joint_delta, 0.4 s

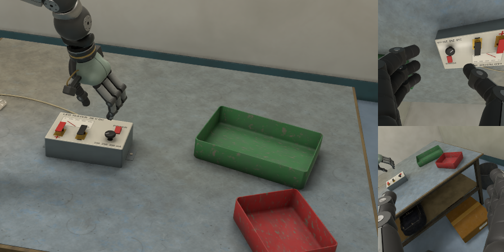R joints 124 71 -122 127 -6 18 -158, 517 -83 1107, 33 91 -25, 87 -40 -30, 126, tips 0 -75 145, 23 74 147, 0 74 147, -23 74 147. L joints 35 129 -45 117 -63 10 84, 305 651 963, 18 26 -95, -96 26 -11, 61, tips 0 41 145, 23 -37 147, 0 -37 147, -23 -37 147. Torso joints 627. Camera 696 -554 1715, -12 84 -53, 98 20 9

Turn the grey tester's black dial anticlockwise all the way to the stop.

L481477414468579403334498t500498500i500499500m500499500r500499500
